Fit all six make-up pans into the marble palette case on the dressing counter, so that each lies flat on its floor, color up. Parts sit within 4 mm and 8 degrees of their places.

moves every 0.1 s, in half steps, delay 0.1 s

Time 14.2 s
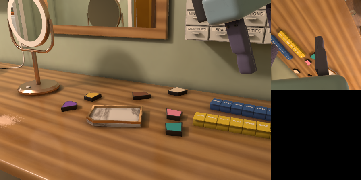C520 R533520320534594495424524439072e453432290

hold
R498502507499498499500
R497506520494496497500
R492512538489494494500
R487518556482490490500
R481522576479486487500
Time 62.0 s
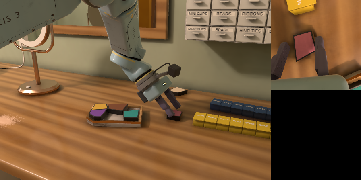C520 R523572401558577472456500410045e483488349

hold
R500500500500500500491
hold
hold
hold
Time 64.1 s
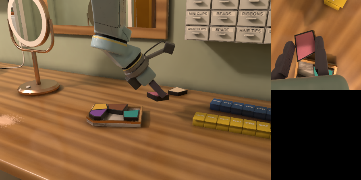C520 R516559404561576520531500405038e485468331

R486498508500460500500
R486498508501460501500
R486498508501462501500
R486500508500462500500e516502471
R484502509500462500500
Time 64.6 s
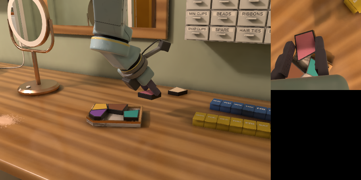C520 R512558406550576541563500423038e488467323

R484502509501462501500
R481504509500460500500
R483506511500462500500
R483508511500462500500
R481508509501462501500
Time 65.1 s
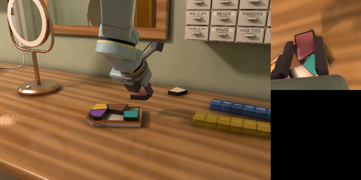C520 R507560409532576556587500450038e491468319

R481512509501462501500
R483516511500462500500
R484520509500468500500
R487522507500478500500
R493516501500488500500
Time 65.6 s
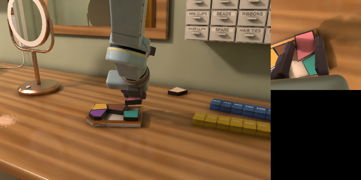C520 R503564411514576563598500479038e493471319

hold
hold
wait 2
R500502500
R501506501
R501510501
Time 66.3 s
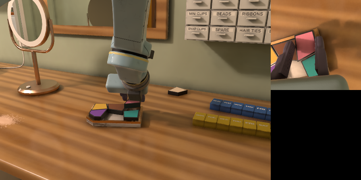C520 R502565411512576564598500481038e494472319

R500510500
R496508496
R495508494
R496506496
R497508497
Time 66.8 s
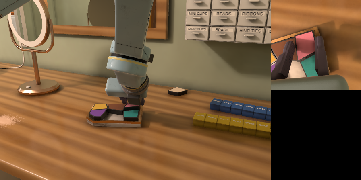C520 R502568411513576564598500481038e496475318

R499506499
R501504501
R500502503e503506500
R500502500e504504496
Re501500499
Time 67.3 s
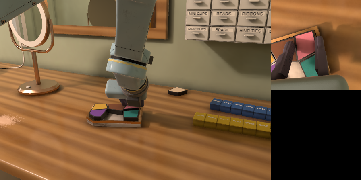C520 R502569411513576563598500481038e497476317

hold
R499500501499500501507
hold
R500500500
hold
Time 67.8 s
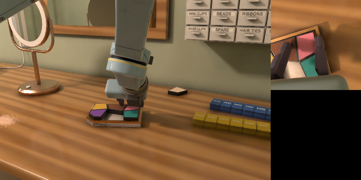C520 R501569411512577563598501481045e497475318

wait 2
R503500500
R504498502
R508490506501502499500
R515482513503506500500
R529484528504514499500
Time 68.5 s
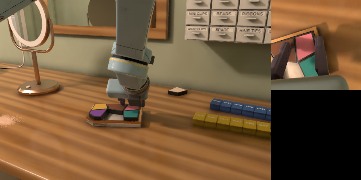C520 R503568411513576563598500479045e496474319

R540490542506522497512
R548498557506528497500
R553504568506532497500e499540551
R552510575507532496500e497550558
R550514574509532495500e491554563
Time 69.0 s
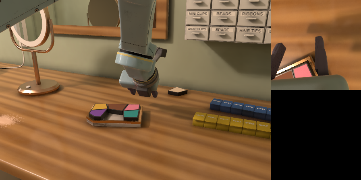C520 R515566426529573562590500457057e495483331

R550514574509534495500e484554567
R557512570506534495500e480558569
R568508563506534495500
R576504555507532493500
R570502539504526493500
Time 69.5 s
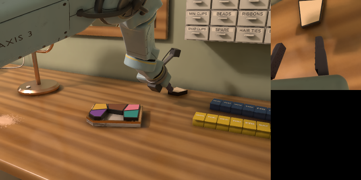C520 R531569445551567554573501431057e489498348

R554500526503518494500
R531498512
R510500505501502499500
hold
hold
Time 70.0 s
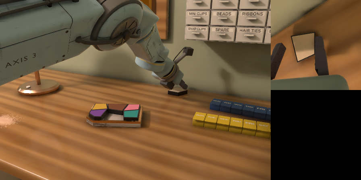C520 R540569450558564550565500424057e487505353

R501504501
R501510501500502500500
R500514503
R499514501499500499494
R499510501
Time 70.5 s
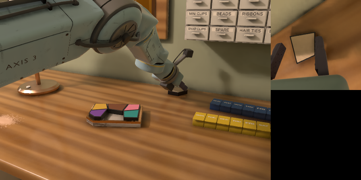C520 R541571450559564549564500423057e487507354

R497504503500500500500
hold
hold
R500500500500500500491
hold
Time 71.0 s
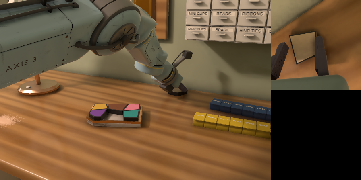C520 R540572450559564549564500423049e486507354

hold
hold
hold
hold
R494496497500496500500
R487492495500490500500
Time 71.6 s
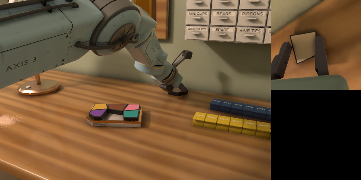C520 R540572450558564550565500424045e487506354

R482488492500482500500e519478474
R475490488500476500500
R469490482500468500500
R464492482500464500500
R465492481501462501500
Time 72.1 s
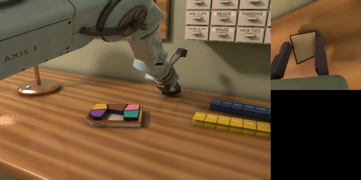C520 R533569447547564561580499440045e491500347

R467494479500462503500
R468492475500462500500
R468492475500462500500
R470494476499462501500
R471494475500462500500
